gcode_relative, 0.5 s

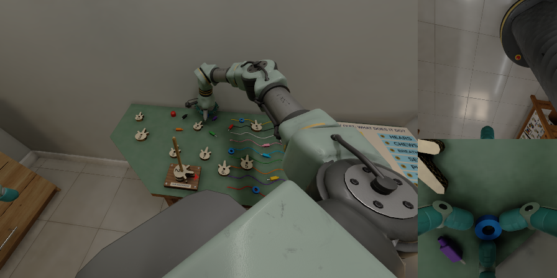R 628 -397 1, 5 -4 -100, 79 -61 6, 28, tips 0 -24 131, 19 11 131, -19 11 131. L 347 240 340, 0 0 -100, 0 -100 0, 142, tips 0 82 147, 71 -41 147, -71 -41 147. Base. Head -34 50. Camera 89 -43 597, 53 -36 -77, -56 -83 0

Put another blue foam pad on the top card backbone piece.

T1 G91 G1 X-7.5 Y6.8 Z-1.2 A2.4 B2.7 C0.1 S26.9
T1 M100 (thumb) 0.0 3.5 0.8
T1 M100 (index) -0.1 -1.0 0.1
T1 M100 (middle) 0.3 -1.0 0.2
